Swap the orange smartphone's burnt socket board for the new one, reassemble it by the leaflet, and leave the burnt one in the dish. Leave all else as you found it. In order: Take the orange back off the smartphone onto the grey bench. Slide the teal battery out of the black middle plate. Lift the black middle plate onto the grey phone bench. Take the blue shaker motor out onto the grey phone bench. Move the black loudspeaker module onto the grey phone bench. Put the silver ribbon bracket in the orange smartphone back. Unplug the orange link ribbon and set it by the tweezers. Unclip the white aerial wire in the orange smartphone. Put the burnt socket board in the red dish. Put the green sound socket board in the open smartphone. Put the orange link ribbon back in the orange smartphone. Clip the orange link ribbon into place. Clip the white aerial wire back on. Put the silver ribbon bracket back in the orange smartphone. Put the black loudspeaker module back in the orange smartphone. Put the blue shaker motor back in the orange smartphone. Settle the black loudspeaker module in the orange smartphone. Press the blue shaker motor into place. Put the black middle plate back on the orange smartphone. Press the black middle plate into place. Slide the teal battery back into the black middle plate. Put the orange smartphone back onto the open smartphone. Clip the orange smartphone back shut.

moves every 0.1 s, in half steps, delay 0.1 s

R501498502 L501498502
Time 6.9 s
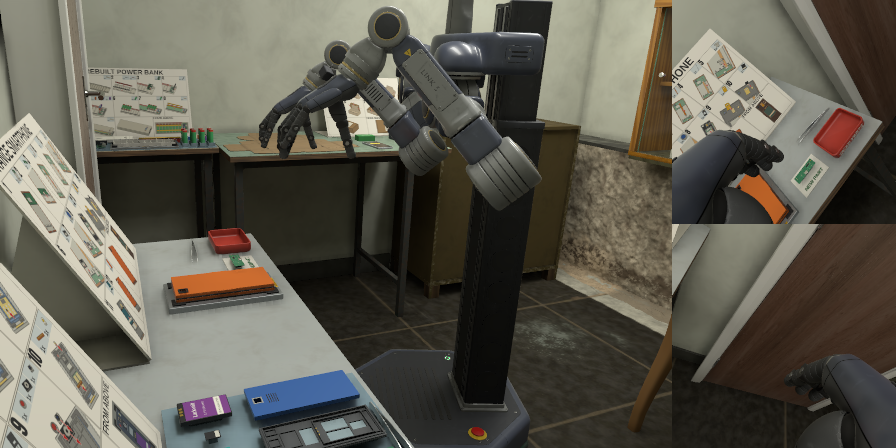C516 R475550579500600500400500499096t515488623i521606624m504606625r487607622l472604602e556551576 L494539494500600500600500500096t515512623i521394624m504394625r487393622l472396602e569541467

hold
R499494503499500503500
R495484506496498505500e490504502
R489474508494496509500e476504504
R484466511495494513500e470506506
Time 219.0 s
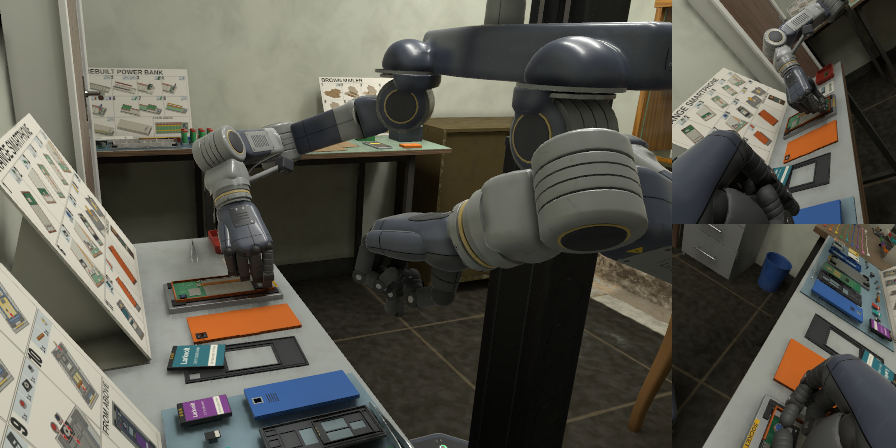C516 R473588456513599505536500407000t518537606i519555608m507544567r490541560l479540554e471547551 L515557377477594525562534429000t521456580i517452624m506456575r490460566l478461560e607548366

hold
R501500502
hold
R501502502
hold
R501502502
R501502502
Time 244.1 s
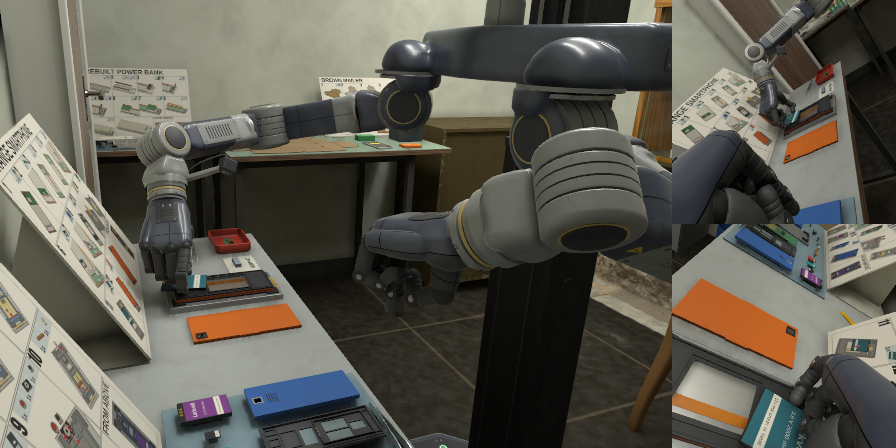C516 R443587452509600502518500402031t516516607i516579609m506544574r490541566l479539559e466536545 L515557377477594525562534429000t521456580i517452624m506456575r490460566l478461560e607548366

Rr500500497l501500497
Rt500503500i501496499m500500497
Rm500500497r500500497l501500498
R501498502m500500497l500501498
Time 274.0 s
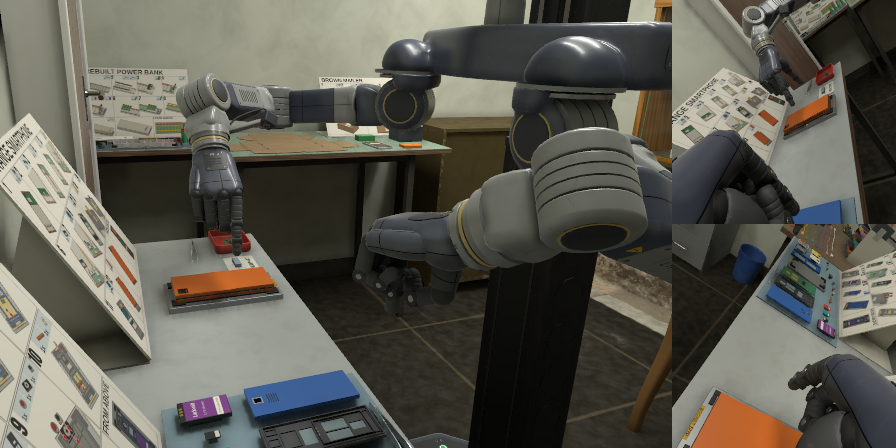C516 R462566458507600501528499404070t515489623i515605624m506544575r490540566l479539560e468527555 L515557377477594525562534429000t521456580i517452624m506456575r490460566l478461560e607548366

R525466522
R512482511
hold
hold
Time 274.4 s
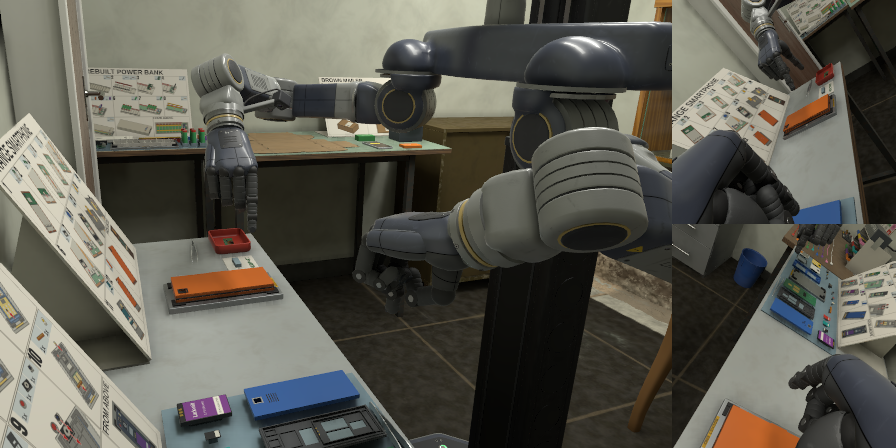C516 R466560462507600501528499404072t515488623i515606624m506544575r490540566l479539560e470523560 L515557377477594525562534429000t521456580i517452624m506456575r490460566l478461560e607548366

hold
hold
hold
hold
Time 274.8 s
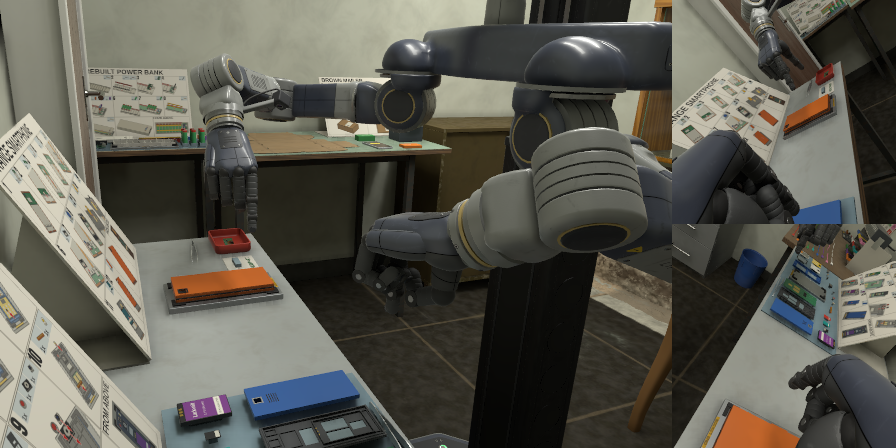C516 R466560462507600501528499404072t515488623i515606624m506544575r490540566l479539560e470523560 L515557377477594525562534429000t521456580i517452624m506456575r490460566l478461560e607548366

hold
hold
hold
hold
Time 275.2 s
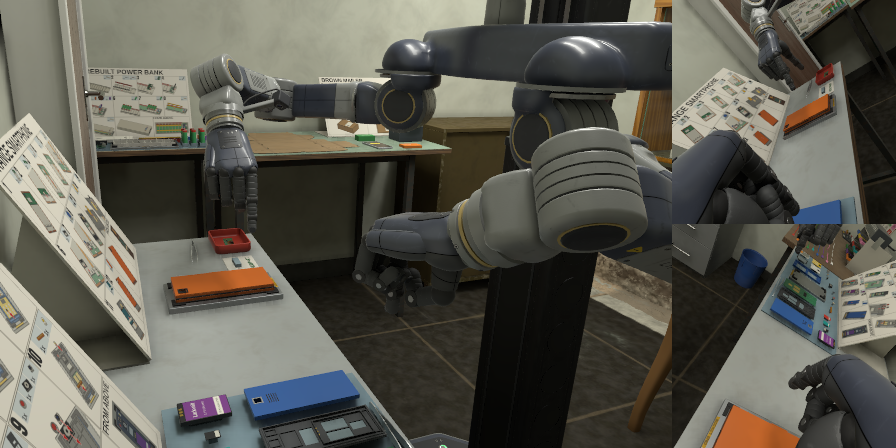C516 R466560462507600501528499404072t515488623i515606624m506544575r490540566l479539560e470523560 L515557377477594525562534429000t521456580i517452624m506456575r490460566l478461560e607548366

done
